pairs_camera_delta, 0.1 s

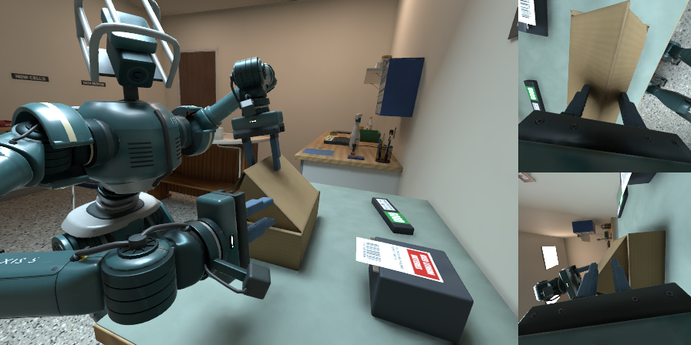R 10 67 393, 60 -17 78, 6 98 17, 25. L 13 -15 560, 16 97 19, -91 7 40, 52. Base. Camera 1153, 4 -96 -28

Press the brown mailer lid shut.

R: position x=+47 y=+28 z=-16 rotation rx=+5.0 ry=+4.2 rz=+11.2 grip=+2 | L: position x=-3 y=+12 z=+4 rotation rx=-3.6 ry=+2.1 rz=-9.1 grip=-2
